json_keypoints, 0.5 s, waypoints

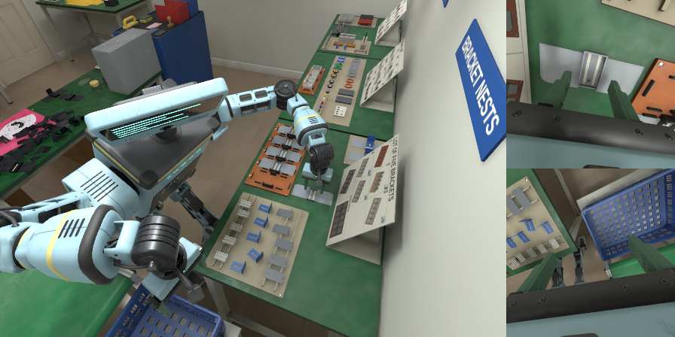R 469 -312 311, 0 0 -100, 0 -100 0, 110. L 548 321 39, 0 0 -100, -98 -19 0, 57. Base. Camera 729 -397 923, -39 56 -73, 84 54 -3
{"right": {"points": [469.1, -311.9, 430.9, 469.2, -246.9, 310.9, 469.2, -376.9, 310.9]}, "left": {"points": [547.9, 320.0, 158.8, 510.0, 313.2, 38.8, 585.8, 327.8, 38.8]}, "base": [0.0, 0.0, 0.000]}

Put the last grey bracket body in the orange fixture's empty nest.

{"left": {"points": [547.4, 319.0, 131.0, 509.6, 312.2, 10.9, 585.4, 326.9, 11.1]}, "base": [0.1, 0.0, 0.000]}
